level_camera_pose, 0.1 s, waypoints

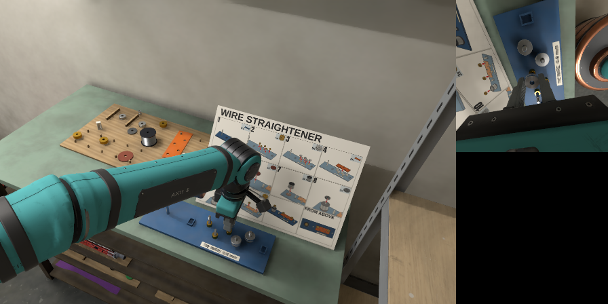R 52 698 502, 0 100 0, -38 0 -93, 27. Camera 763, 4 67 74, 100 -7 0
R513675375500600500462500407027

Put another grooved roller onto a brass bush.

R513675376500600500462500407018
